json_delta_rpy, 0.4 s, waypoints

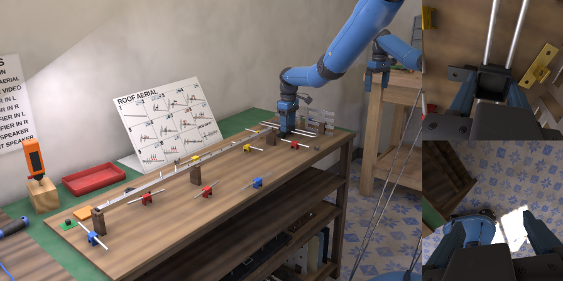R 578 -343 161, 0 0 -100, 0 -100 0, 94. L 622 119 47, 0 0 -100, 36 -93 0, 49. Base. Camera -676 1117 666, 83 -40 -38, -45 -89 -4

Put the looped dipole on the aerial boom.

{"right": {"position": {"x": -0.1, "y": 0.0, "z": 0.1}}, "left": {"position": {"x": 0.2, "y": 0.1, "z": 7.9}, "grip": 0.42}}
